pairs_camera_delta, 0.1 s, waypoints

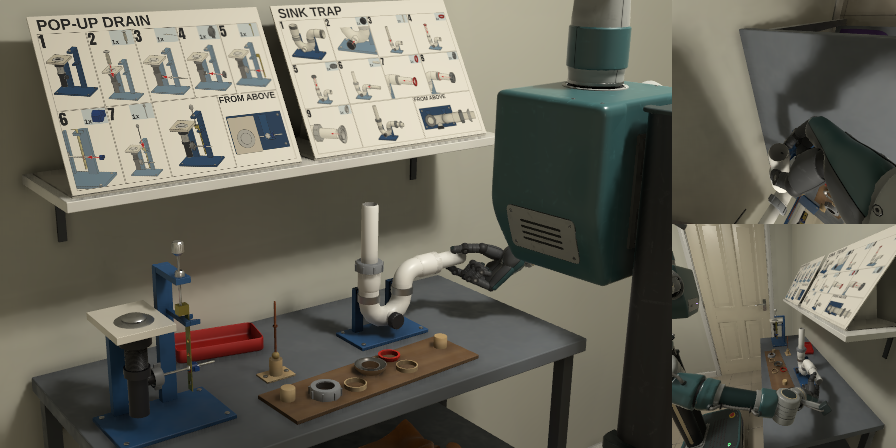R 241 72 1940, -98 -19 -5, -19 82 53, 15, tips 15 26 124, 16 67 125, 6 45 63, -10 43 56, -22 42 51. Base. Camera 757, 0 -96 -29

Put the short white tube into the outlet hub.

position x=-2 y=+0 z=-1 rotation rx=-0.1 ry=-0.2 rz=+0.0 grip=-15 thumb thumb_x=-1 thumb_y=+0 thumb_z=+0 index index_x=+0 index_y=-1 index_z=+0 middle middle_x=+0 middle_y=+0 middle_z=+0 ring ring_x=+0 ring_y=+0 ring_z=+1 little little_x=+1 little_y=-2 little_z=+1 | base forward=+0 left=+0 turn_left=+0.0
